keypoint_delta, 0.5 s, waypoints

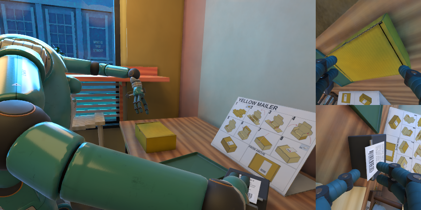R 204 302 382, 50 49 71, 28 -87 40, 26, tips 0 -22 145, 12 21 147, -12 21 147. L -77 242 1002, 28 89 -36, 32 27 91, 100, tips 0 59 146, 12 -58 147, -12 -58 147. Base. Camera 401, 1 20 98, 100 -3 0

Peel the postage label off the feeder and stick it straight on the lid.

R519516528501498500499507497t500500500i500500500m500500500 L500501500502500505499498497t500500500i500500500m500500500 B500500500
